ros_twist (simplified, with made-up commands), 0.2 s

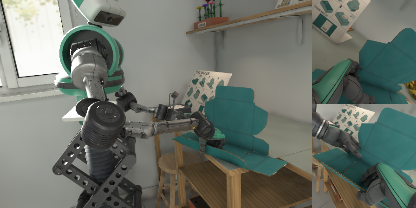R 431 -168 19, -5 33 -94, 76 62 18, 23, tips 15 21 124, 21 61 125, 4 57 125, -12 58 121, -28 57 109. L 472 -57 68, 62 -69 -37, -68 -71 17, 54, tips 15 1 124, 15 -94 126, 6 -43 74, -10 -40 66, -22 -39 60. Base. Camera 180 -1002 422, 7 97 -23, 99 -9 -9

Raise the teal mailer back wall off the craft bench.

right_twist: {linear: {x: 0.002, y: 0.008, z: -0.007}, angular: {x: 0.23, y: -0.28, z: -0.13}}
right_gripper: {position: 0.022}
right_thumb: {thumb_x: 0.000, thumb_y: 0.000, thumb_z: 0.000}
right_index: {index_x: 0.000, index_y: 0.000, index_z: 0.000}
right_middle: {middle_x: 0.000, middle_y: 0.000, middle_z: 0.000}
right_ring: {ring_x: 0.000, ring_y: 0.000, ring_z: 0.000}
right_little: {little_x: 0.000, little_y: 0.000, little_z: 0.000}
left_twist: {linear: {x: -0.054, y: -0.026, z: -0.017}, angular: {x: 0.13, y: -0.20, z: -0.24}}
left_gripper: {position: 0.050}
left_thumb: {thumb_x: 0.000, thumb_y: 0.000, thumb_z: 0.000}
left_index: {index_x: 0.000, index_y: 0.000, index_z: 0.000}
left_middle: {middle_x: 0.000, middle_y: 0.000, middle_z: 0.000}
left_ring: {ring_x: 0.000, ring_y: 0.000, ring_z: 0.000}
left_little: {little_x: 0.000, little_y: 0.000, little_z: 0.000}
cmd_vel: {linear: {x: 0.000, y: 0.000}, angular: {z: 0.00}}
